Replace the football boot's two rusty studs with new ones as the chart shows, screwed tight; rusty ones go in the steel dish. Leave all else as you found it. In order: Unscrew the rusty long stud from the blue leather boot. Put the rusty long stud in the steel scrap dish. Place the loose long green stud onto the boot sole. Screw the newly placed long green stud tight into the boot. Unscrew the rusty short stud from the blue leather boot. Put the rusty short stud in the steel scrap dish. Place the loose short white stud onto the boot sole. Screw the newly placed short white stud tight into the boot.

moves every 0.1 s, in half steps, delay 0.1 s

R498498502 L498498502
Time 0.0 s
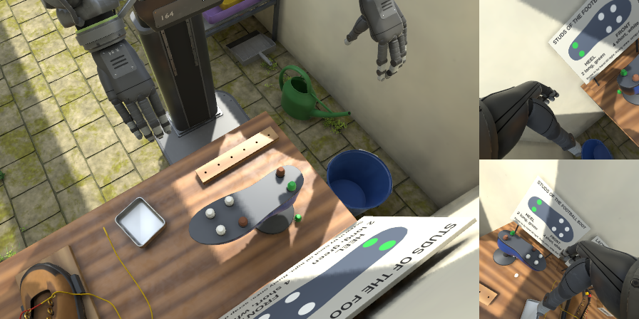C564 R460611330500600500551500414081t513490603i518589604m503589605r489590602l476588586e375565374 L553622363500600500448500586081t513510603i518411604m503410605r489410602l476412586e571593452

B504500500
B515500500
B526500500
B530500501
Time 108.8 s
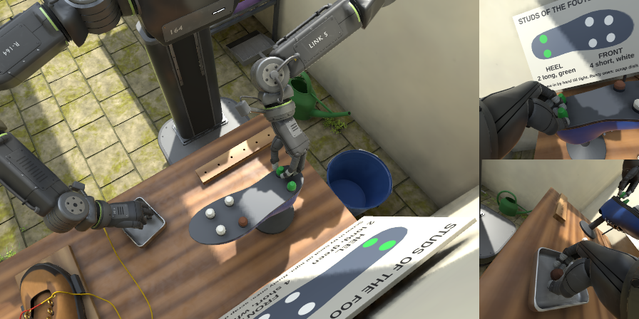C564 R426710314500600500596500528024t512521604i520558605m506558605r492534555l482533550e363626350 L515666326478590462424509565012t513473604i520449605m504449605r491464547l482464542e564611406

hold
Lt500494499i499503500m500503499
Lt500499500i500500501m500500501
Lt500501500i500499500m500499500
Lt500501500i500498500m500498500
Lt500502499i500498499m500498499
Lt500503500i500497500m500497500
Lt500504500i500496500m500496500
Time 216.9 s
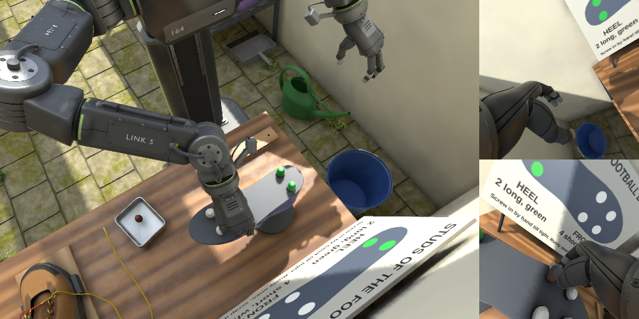C564 R495667297500600500542500409000t527544596i513553603m506538553r491536547l482535543e412598330 L556644376500600500424500565053t513493604i520428606m505428605r492466555l482467550e576584456

R495498507500502500500t496483506i500501500
R494494503500516500500t494483506i500498500
R496484500500530500500t494484505i500496500
R500470500500540500500t495489502e531478505
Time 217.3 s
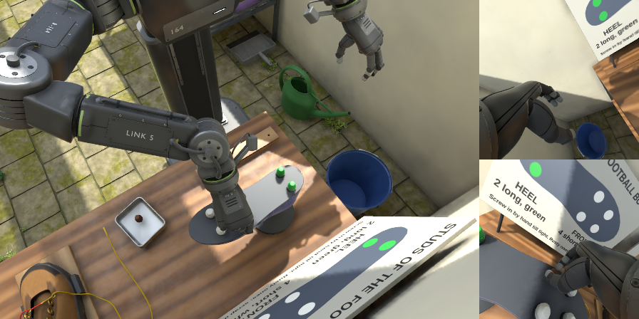C564 R494666299500600500540500408003t525531601i513556604m506538553r491536547l482535543e413598331 L556644377500600499424500565053t513493604i520428606m505428605r492466555l482467550e576584457

R502458502500542500500t497496501i500499500m500499502r500500501l500500501e533470509
R502466504498530500500t496498501i500502501m500499504r500499503l500499503e527478508
R498480504t495500501i500504501l501497504
Rt495500501m500500506r500499505l500499503
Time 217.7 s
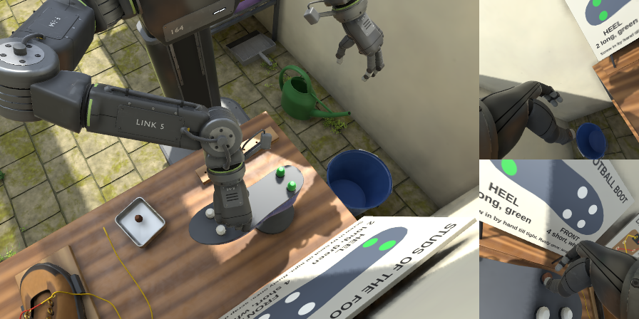C564 R495660298501600500517500401012t519521604i513554605m506537555r491535549l482535544e417594332 L556644377500600500424500565053t513493604i520428606m505428605r492466555l482467550e576584457

Rt496500500
Rt497500500i500501500m499501503r500500503l500500501
Rt498500500m499500502l500500501
Rt498499501i500502501
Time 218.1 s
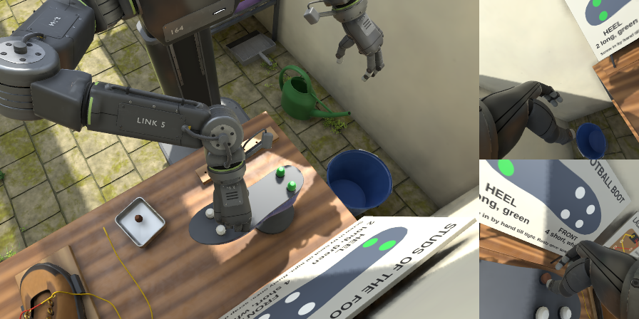C564 R494660298501600500516500401014t514521604i513557605m505537560r491534553l482533547e418593332 L556644376500600500424500565053t513493604i520428606m505428605r492466555l482467550e576584457

Rt499492502i500510502m500500511r500500501
Rt499482502i501520502m499508528l501500501
Rt500474499i504525499m499532541r500500501
Rt500476497i505522497m500550533r500500501l501499502
Ri506513497m501542516
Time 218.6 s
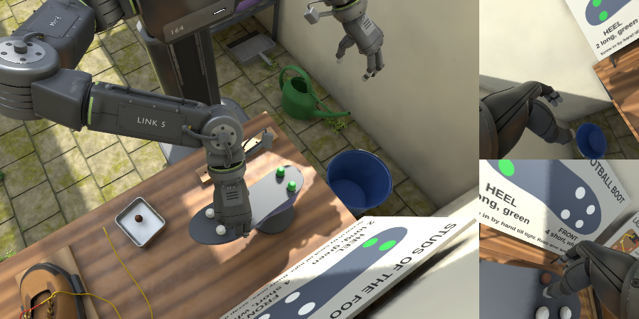C564 R494660298500600500516500401043t512505607i514577607m504544589r491534554l482533548e418593332 L556644376500600500424500565053t513493604i520428606m505428605r492466555l482467550e576584457

Ri504507498m502527503l500500501
Rr500499501l500500501
hold
Rt500505501i500495501m500492500
